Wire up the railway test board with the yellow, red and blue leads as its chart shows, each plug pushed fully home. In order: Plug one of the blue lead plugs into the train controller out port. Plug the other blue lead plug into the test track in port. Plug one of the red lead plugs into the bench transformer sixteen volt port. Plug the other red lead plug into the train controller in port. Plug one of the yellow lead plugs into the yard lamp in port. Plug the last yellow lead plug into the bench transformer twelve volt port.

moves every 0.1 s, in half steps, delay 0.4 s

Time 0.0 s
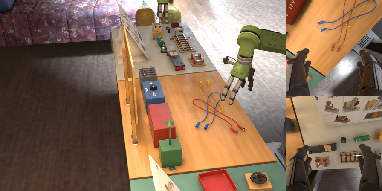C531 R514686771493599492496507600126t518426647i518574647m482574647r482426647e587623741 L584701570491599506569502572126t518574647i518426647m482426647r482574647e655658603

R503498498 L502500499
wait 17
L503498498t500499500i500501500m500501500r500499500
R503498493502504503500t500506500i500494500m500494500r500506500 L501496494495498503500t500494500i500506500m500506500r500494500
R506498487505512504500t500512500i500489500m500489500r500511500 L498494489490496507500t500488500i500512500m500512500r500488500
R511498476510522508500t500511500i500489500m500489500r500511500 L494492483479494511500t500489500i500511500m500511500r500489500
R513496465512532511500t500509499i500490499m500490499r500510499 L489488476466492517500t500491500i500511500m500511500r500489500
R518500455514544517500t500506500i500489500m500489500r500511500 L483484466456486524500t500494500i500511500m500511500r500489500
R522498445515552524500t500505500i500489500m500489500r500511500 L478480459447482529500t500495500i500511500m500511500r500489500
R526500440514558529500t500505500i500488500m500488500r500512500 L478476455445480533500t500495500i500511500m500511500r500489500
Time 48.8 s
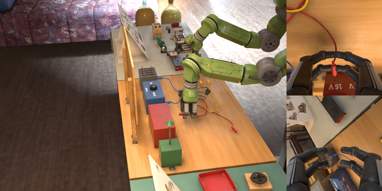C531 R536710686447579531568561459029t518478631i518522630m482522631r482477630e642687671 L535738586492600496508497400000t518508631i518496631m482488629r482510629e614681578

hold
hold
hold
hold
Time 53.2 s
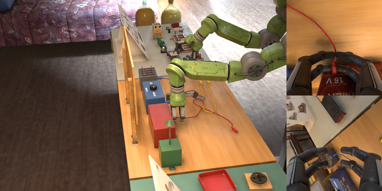C531 R536710686447579531568561459029t518478631i518522630m482522631r482477630e642687671 L523740584500600500502500400004t518512629i518492629m482487629r482513629e600674578

Lr500499500
Li500501500m500501500
hold
hold
hold
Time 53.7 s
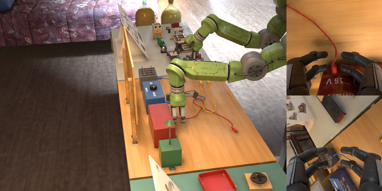C531 R536710686447579531568561459029t518478631i518522630m482522631r482477630e642687671 L523740584500600500502500400029t518522630i518477630m482477630r482522630e600674578

hold
R499498491500498500500 L506490498
R494498480498496501500 L508480497
R489496462497492502500 L511464491
R486496442495486503500 L519452481498500501500
R490498418493482504500 L525440462494502506500
R496502402492478505500 L534438445490506511500
R504504392492478505500 L541444431488508518500
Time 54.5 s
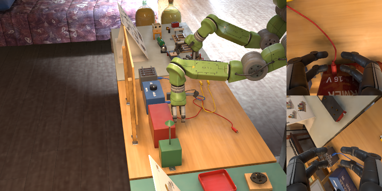C531 R536710684447579530568561460029t518478631i518522630m482522631r482477630e642687671 L524738583500600500501500400028t518522630i518478630m482478630r482522631e601674577

R512506390493478504500 L546454420483510521500
R519510390493476504500 L546464413479512523500
R522512390495476503500 L547470410476512522500
R528514392496476500500 L548476409475512523500
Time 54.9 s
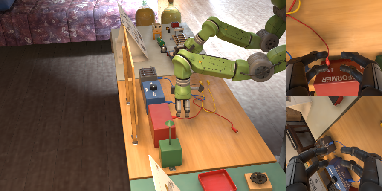C531 R533710669442579520571562466029t518478631i518522630m482522631r482477630e641687671 L528727576495600497500497400028t518522630i518478630m482478630r482522631e608675575

R531516394494476499500 L548482409474512522500
R538518397496476498500 L551486410473514520500
R541520397498476494500 L553486409471514518500
R545520400500476493500 L554488410470514517500
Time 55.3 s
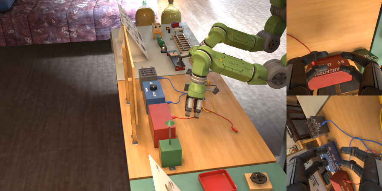C531 R536712646437577508574562475029t518478631i518522630m482522631r482477630e642688672 L537719559478596485494483402028t518522630i518478630m482478630r482522631e624682572

R547522400501476490500 L554488410468514513500
R551524403503476486500 L558488413466514506500
R553524406504478483500 L561488413466514498500
R558526410504478483500 L564488415466514488500
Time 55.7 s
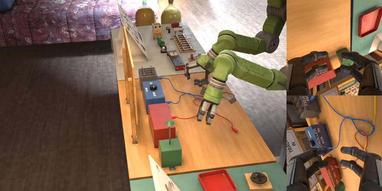C531 R543716624438579497578561486029t518478631i518522630m482522631r482477630e640689671 L547715540462588471488464407028t518522630i518478630m482478630r482522631e641688571

R562530412502480482500 L565488420469512477500
R566532417502480482500 L567488426475510469500
R569534422503480479500 L567488430480508465500
R573538432503480479500 L560488442485506467500
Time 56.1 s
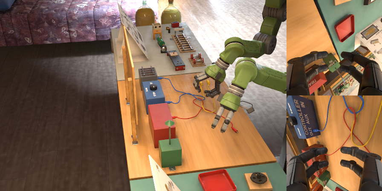C531 R554721603446584490584554501029t518478631i518522630m482522631r482477630e636689666 L558713521454578457480444419028t518522630i518478630m482478630r482522631e654691574

R574540441503482479500 L550490456490504470500
R569538455502482482500 L536492472493502478500
R558532472502484484500 L524494485496500486500
R542524487500490488500 L511496495
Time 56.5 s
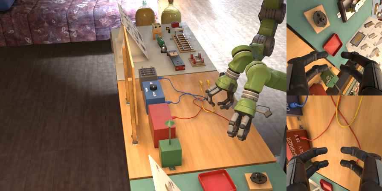C531 R566727587457589486589544513029t518478631i518522630m482522631r482477630e633688658 L570711506463577447465436432028t518522630i518478630m482478630r482522631e655691575

R526514495499494491500
R514506500
hold
L501498502
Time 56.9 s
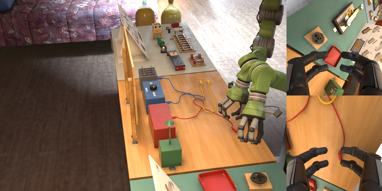C531 R582736575473595484591531527029t518478631i518522630m482522631r482477630e632688654 L580709497476579443451440437028t518522630i518478630m482478630r482522631e653690573

hold
hold
hold
hold
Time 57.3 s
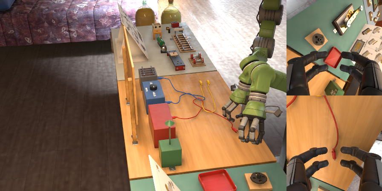C531 R585738574477596484592527529029t518478631i518522630m482522631r482477630e632688654 L580709497477579443450440437028t518522630i518478630m482478630r482522631e653690573

R500498504 L500496504
hold
L502498503
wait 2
R500502500502500496500
R499506498506500491500
R494514494512498485500
R493520493515498479500
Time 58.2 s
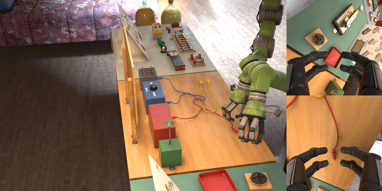C531 R585738574477596484592527529029t518478631i518522630m482522631r482477630e632688654 L580709497477579443450440437028t518522630i518478630m482478630r482522631e653690573

R493526493517500475500
R494530494516500477500
R497528499512500485500
R501524502506500491500
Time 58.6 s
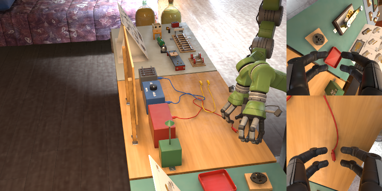C531 R584741574485598489593518531029t518478631i518522630m482522631r482477630e630687650 L580709497477579443450440437028t518522630i518478630m482478630r482522631e653690573

R502516503e493490493 Le496508498
R501508502e498492497
R501504502
R501502502 L501500502499500498500
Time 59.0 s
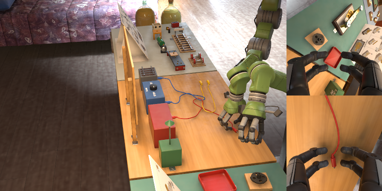C531 R584747573499600500595501532029t518478631i518522630m482522631r482477630e623683640 L580709497477579443450440437028t518522630i518478630m482478630r482522631e653690573

Rr500501500
hold
Rt500503500i500498500m500497500r500502500
Rt500505500i500495500m500495500r500505500
